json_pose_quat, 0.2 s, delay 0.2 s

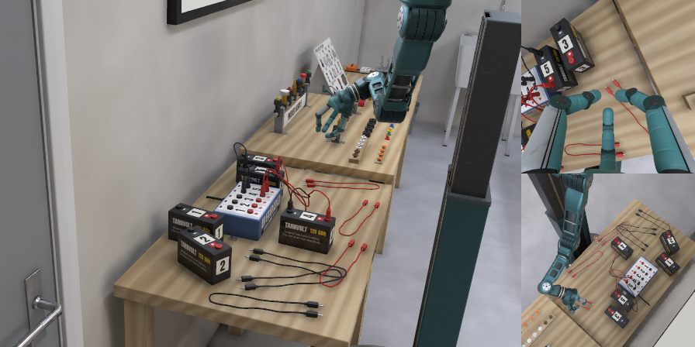R 359 -380 207, 43 5 -90, -75 -53 -39, 26, tips 0 -21 152, 18 11 153, -19 11 152. Base. Camera 19 1632 888, 25 -89 -39, -95 -30 6
{"arm": {"position": [0.359, -0.380, 0.207], "rotation": [0.128, -0.856, 0.467, -0.182], "gripper": 0.026, "thumb": [0.000, -0.021, 0.152], "index": [0.018, 0.011, 0.153], "middle": [-0.019, 0.011, 0.152]}, "base": [0.000, 0.000, 0.000]}

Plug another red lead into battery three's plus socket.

{"arm": {"position": [0.361, -0.380, 0.162], "rotation": [0.127, -0.856, 0.467, -0.181], "thumb": [0.000, -0.021, 0.153], "index": [0.019, 0.011, 0.153]}}
